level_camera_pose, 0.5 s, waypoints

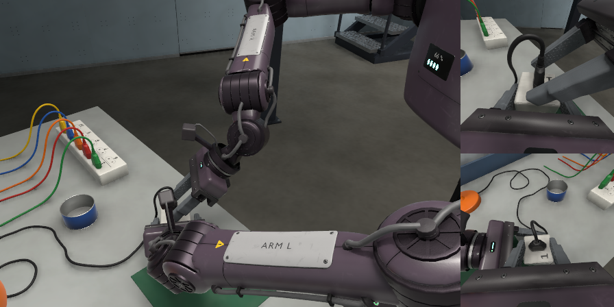R -110 489 517, -69 72 -11, -15 1 99, 48. L -111 542 525, -13 47 87, 99 0 15, 72. Base. Camera 570, 0 57 82, 100 0 0
R473622379431572489485501599048 L472636381487547587599500515072 B500500500

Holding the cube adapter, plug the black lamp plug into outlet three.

R473621379431572489485501599000 L472636381487547587599500515050
